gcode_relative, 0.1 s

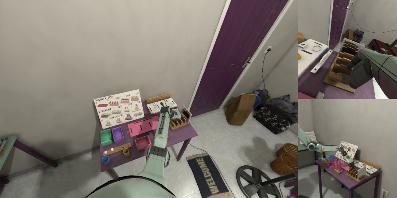R 608 -484 105, 26 0 -97, -13 -99 -3, 6, tips 19 38 148, 21 73 150, 8 53 90, -14 48 80. Base. Head -23 43. Camera 106 -33 955, 67 -29 -69, -40 -92 0

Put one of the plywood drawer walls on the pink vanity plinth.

G91 G1 X-0.4 Y0.2 Z-6.6 A0.0 B0.0 C0.0 S5.7
